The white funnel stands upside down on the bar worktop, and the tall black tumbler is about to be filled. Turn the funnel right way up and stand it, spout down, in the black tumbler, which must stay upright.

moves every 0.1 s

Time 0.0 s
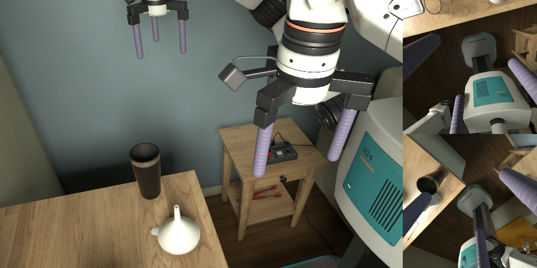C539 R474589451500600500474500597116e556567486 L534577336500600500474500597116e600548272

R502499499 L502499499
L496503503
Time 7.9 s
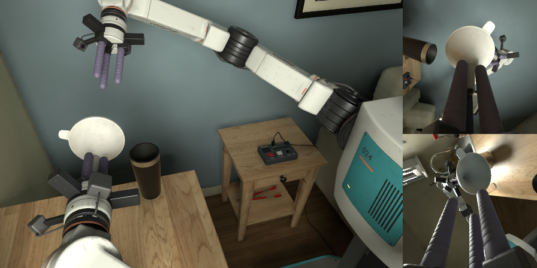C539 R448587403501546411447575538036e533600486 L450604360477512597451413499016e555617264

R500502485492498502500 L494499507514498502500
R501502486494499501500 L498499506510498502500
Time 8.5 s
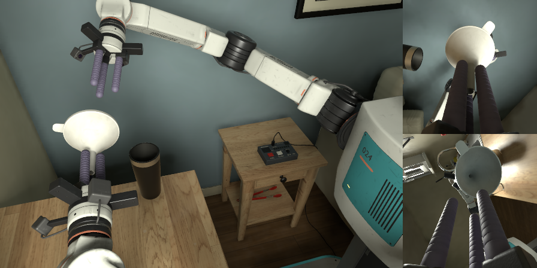C539 R448588397501540408446577533036e532603486 L448604363475497597453413485016e554627266

hold
L502499499
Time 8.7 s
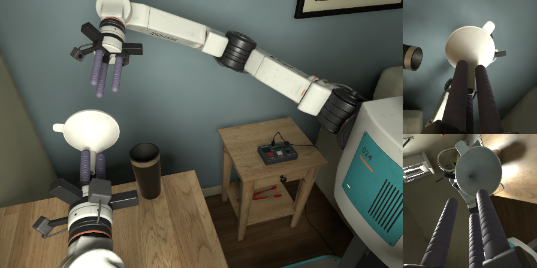C539 R448588397501540408446577533036e532603486 L448604363475497597453413485016e554628266

hold
R503499499
R503498498
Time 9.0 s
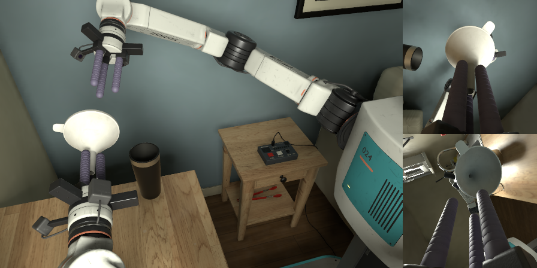C539 R448588397501540408446577533036e532603486 L448604363475497597453413485016e554628266

R503498498 L503499499
hold
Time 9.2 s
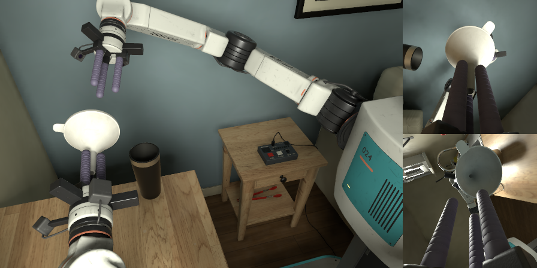C539 R448588397501540408446577533036e532603486 L448604363475497597453413485016e554628266

hold
hold
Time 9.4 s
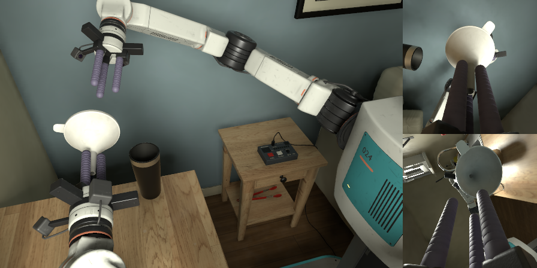C539 R448588397501540408446577533036e532603486 L448604363475497597453413485016e554628266

R502501493
R502504485
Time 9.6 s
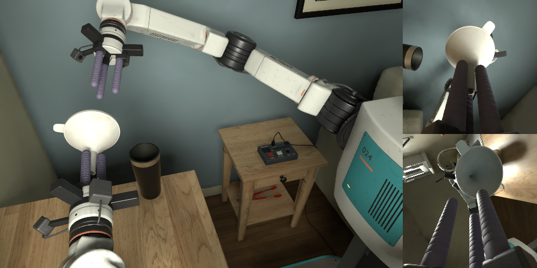C539 R448589395501540408446577533036e532604486 L448604363475497597453413485016e554628266

R503507477500499500500
R503509473
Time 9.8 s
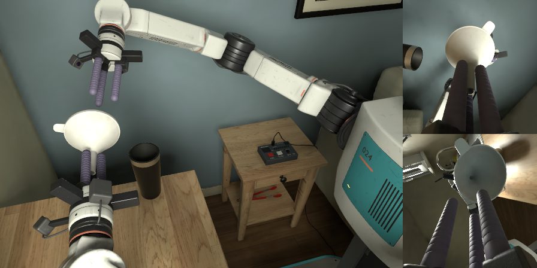C539 R448591390502540408446577532036e531604485 L448604363475497597453413485016e554628266

R503509472
R503508474500500501500
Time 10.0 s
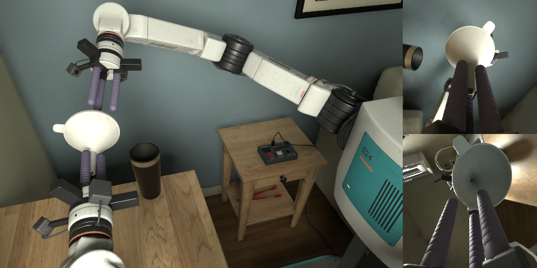C539 R449593384502540408445577532036e530605483 L448604363475497597453413485016e554628266

R503506478
R503504483
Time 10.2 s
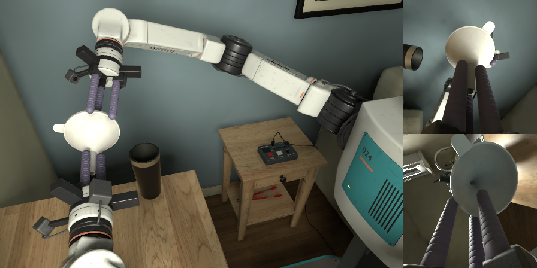C539 R449594380502540408445577532036e529605482 L448604363475497597453413485016e554628266

R504502488
R504500491500500500464
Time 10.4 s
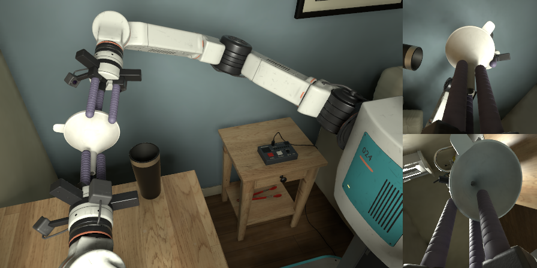C539 R450595377502540408445577532036e528605482 L448604363475497597453413485016e554628266

hold
R502498498
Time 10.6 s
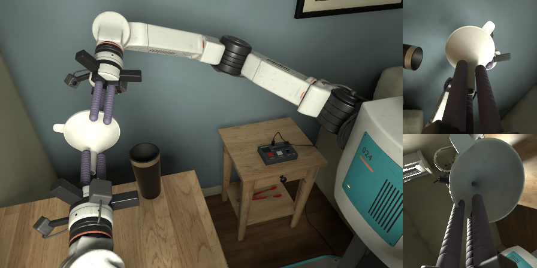C539 R450595377502540408445577532014e528605481 L448604363475497597453413485016e554628266

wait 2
R502498499
hold
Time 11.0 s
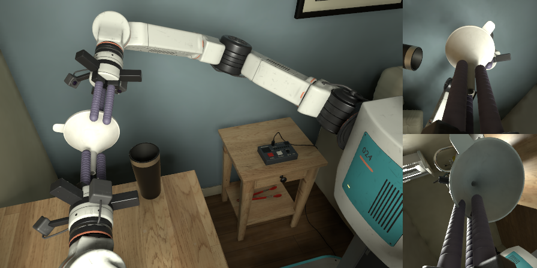C539 R450595377502540408445577533013e528605481 L448604363475497597453413485016e554628266

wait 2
L501499500500500500540
R502498500 L501499500500500500540
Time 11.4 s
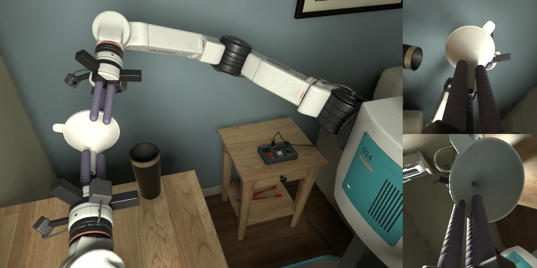C539 R450595377502540408445577533013e528605481 L448604363475497597453413485017e554628266

L501499500500500500540
R501499501 L502498501500500500532
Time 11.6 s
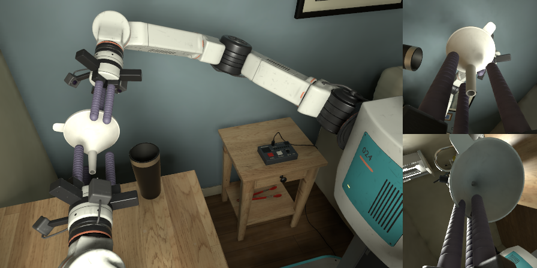C539 R450595377502540408445577532013e528605481 L448604363475497597453413485056e554628266

hold
R502499501 L502499499
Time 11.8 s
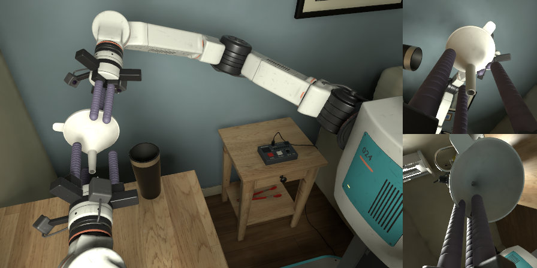C539 R449595377502540408445577532013e528605481 L448604364475497597453413485069e554628266

R501499502 L504499490
R501499504 L507499479
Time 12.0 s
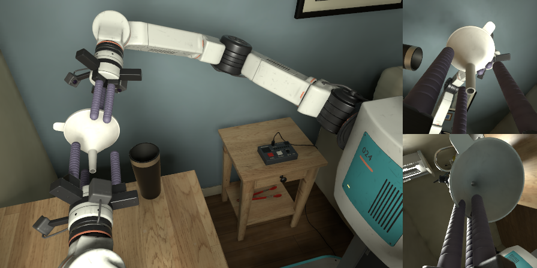C539 R449595378502540408445577532013e528605482 L448604362475497597453413485070e554628265

R502499507503499501500 L510498468
R503499509506499502500 L511497461
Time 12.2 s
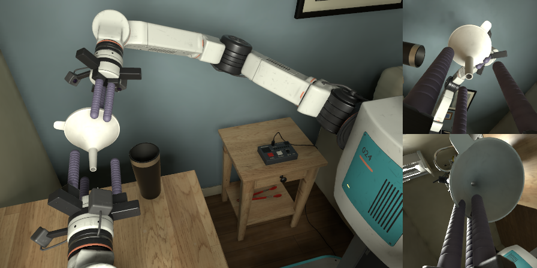C539 R449595380502541409445576533013e529605482 L450604356475497597453413485070e557628261

R505499509510499504500 L512495460e511503484
R508501508514498506500 L511493463e510503487
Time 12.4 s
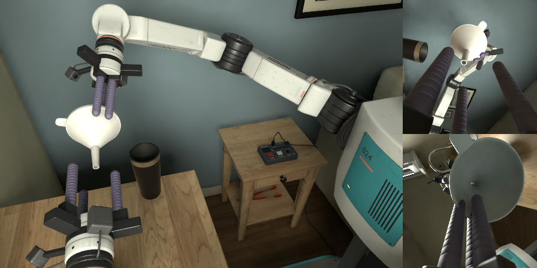C539 R450595382502547412442572538013e529602482 L452603347475497597453413485070e560628256

R510501508516498506500 L510491469
R511501508517498506500 L508489475
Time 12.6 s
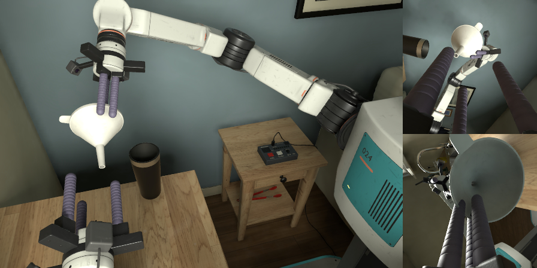C539 R452595384501557418438565545013e530599481 L454601340475497597453413485070e563628253

R511502508518498506500 L506490483
R512502507518498506500 L504491490
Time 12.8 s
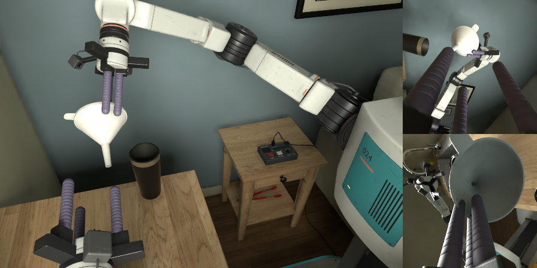C539 R454596386499567426435555552013e531594480 L455599336475497597453413485070e564627252

R512503506518498506500 L503495495
R512503506517498507500
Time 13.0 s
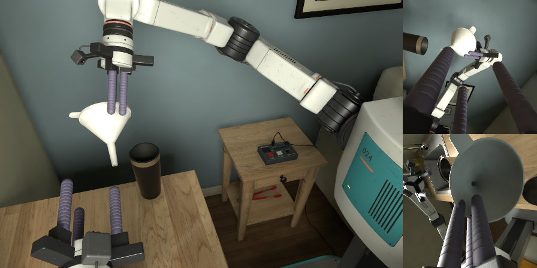C539 R456597387497577436432545557013e532590479 L455598335475497597453413485070e564626251

R513503506517498506500
R513504507517498506500
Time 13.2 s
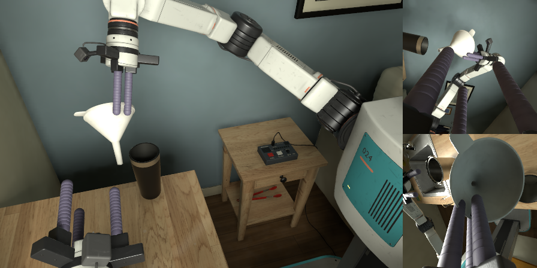C539 R458598389493584446429534561013e534586478 L455598335475497597453413485070e564626251

R513504507517498506500
R512504507517499506500
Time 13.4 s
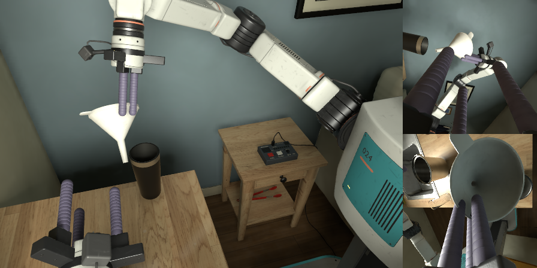C539 R461599390490590457427523564013e535582477 L455598335475497597453413485070e564626251

R512504507518499506500
R512505507518498506500
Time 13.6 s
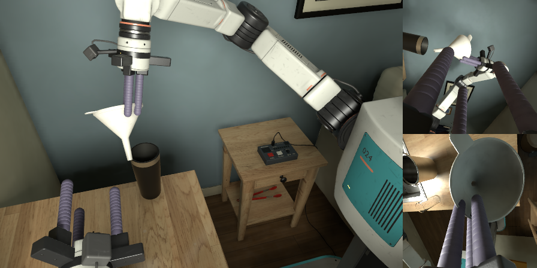C539 R463600392486594469425511566013e537579476 L455598335475497597453413485070e564626251

R512506508517498506500
R511506508517498506500e503488493
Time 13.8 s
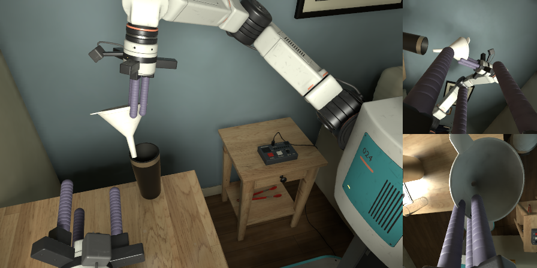C539 R465602394482596481424499565013e538575475 L455598335475497597453413485070e564626251

R511507508517498506500
R511508508517498506500
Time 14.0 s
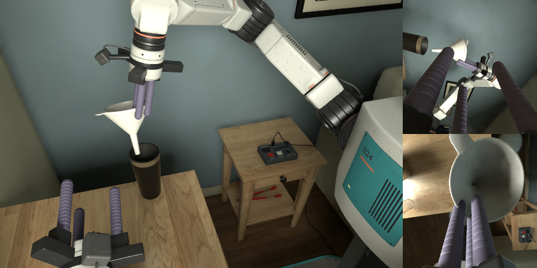C539 R468604396478597493423487563013e539573474 L455598335475497597453413485070e564626251

R510508508517498506500
R509508507516498506500
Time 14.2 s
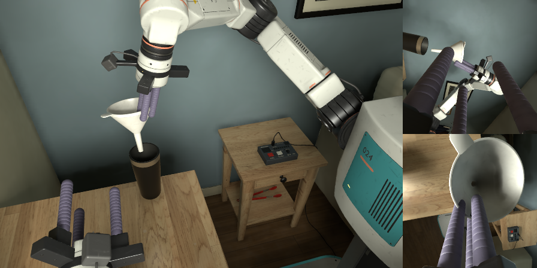C539 R470606397473596505423475559013e541570473 L455598335475497597453413485070e564626251

R508509506514499505500
R506509505512499504500
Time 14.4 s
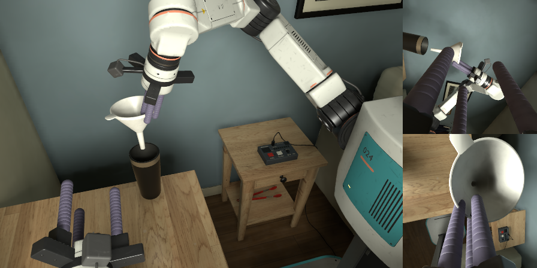C539 R471608399469594515424466555013e542567471 L455598335475497597453413485070e564626251

R504510504509499503500
R503508502505499502500
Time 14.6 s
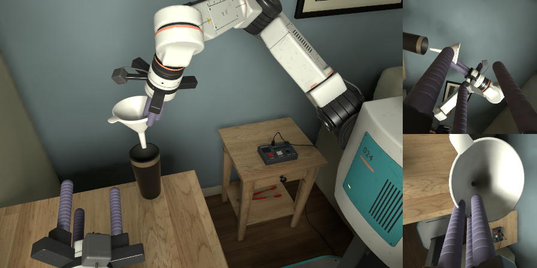C539 R472610400467592522424460552013e542566470 L455598335475497597453413485070e564626251

R502504501502500501500
hold
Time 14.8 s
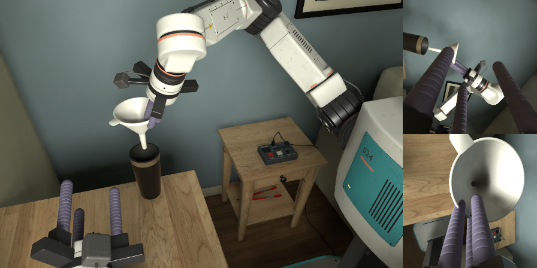C539 R472612400466591523425459551013e542566470 L455598335475497597453413485070e564626251

hold
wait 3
R501499501 L501499501
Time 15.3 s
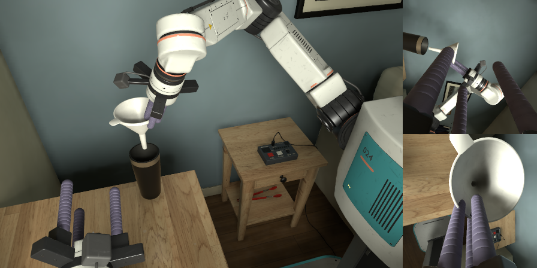C539 R472612400466591523425459551013e542566470 L455598335475497597453413485070e564626251

hold
hold
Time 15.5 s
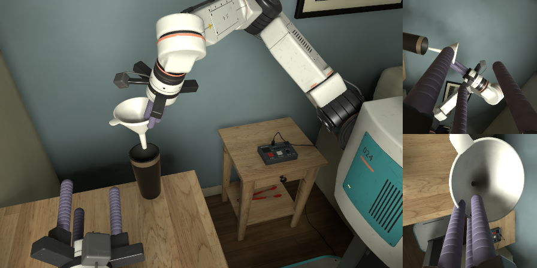C539 R472612400466591523425459551013e542566470 L455598335475497597453413485070e564626252

hold
R501506500501500501500
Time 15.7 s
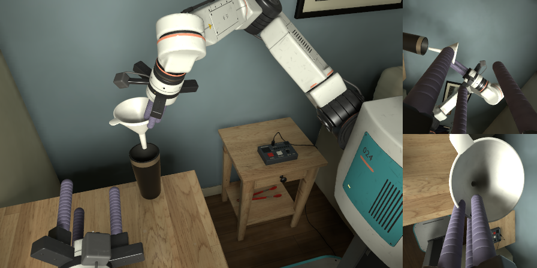C539 R472612400466591523425459551013e542566470 L455598335475497597453413485070e564626252

R501515501
R500522501500500501500
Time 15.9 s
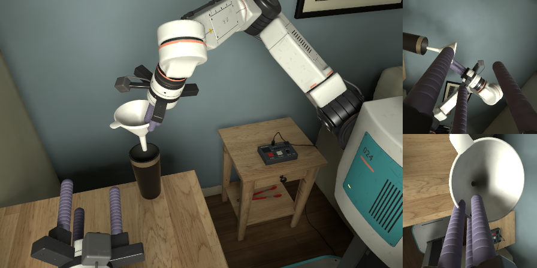C539 R472615400465591524425458551013e542567471 L455598335475497597453413485070e564626252

R500527501
R501531501500500501500
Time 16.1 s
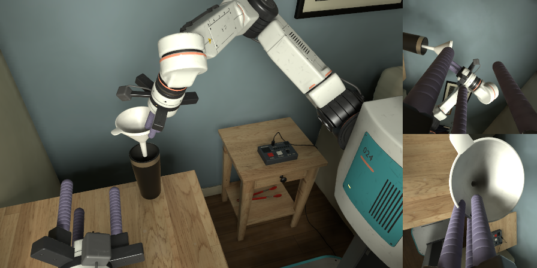C539 R471621400465590524425457551013e540570472 L455598335475497597453413485070e564626252

R502531501500500502500
R502528500
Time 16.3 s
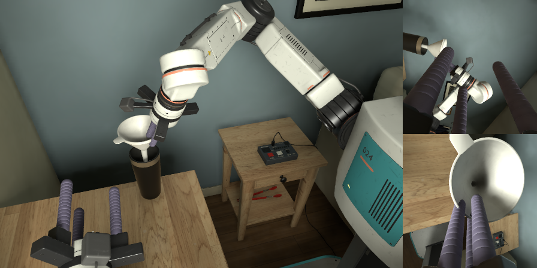C539 R471628401464590524426456551013e539573474 L455598335475497597453413485070e564626252

R502524500
R501518500
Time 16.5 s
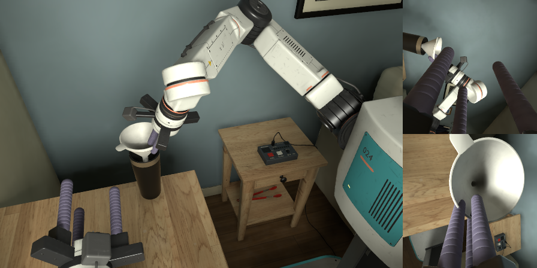C539 R472634401463590524426456551013e537576474 L455598335475497597453413485070e564626252

R501514500
R502509500
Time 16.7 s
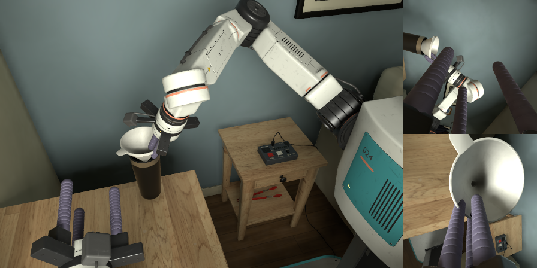C539 R471637400463590524426456551013e536577475 L455598335475497597453413485070e564626252

R502505500
hold
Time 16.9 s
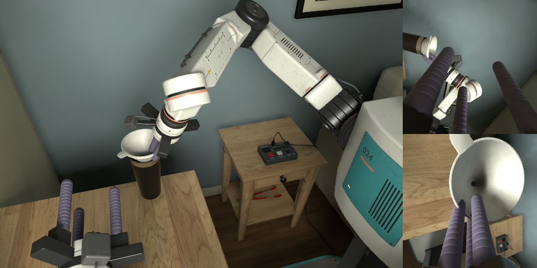C539 R472639401463590524426456551013e536578475 L455598335475497597453413485070e564626252

R501499500
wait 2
R501499500500500500522
